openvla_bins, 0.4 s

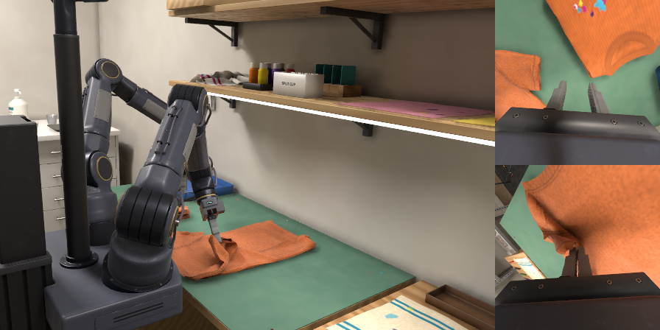R -91 227 1354, 28 93 -24, -14 29 95, 3. L -232 86 1621, -3 97 24, -2 -24 97, 37. Base. Camera 615, 4 -97 -24

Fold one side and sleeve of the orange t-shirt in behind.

121 144 143 105 140 125 4 128 128 128 128 128 128 86 128 128 128
